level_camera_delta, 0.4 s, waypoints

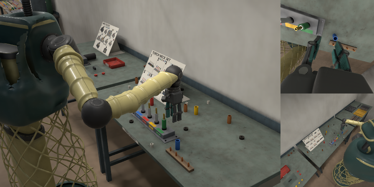R 130 779 1358, -1 100 0, 49 0 -87, 47. Base. Camera 957, -2 43 90, 100 5 0

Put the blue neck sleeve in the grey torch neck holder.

R516558459500500499497 B500500500
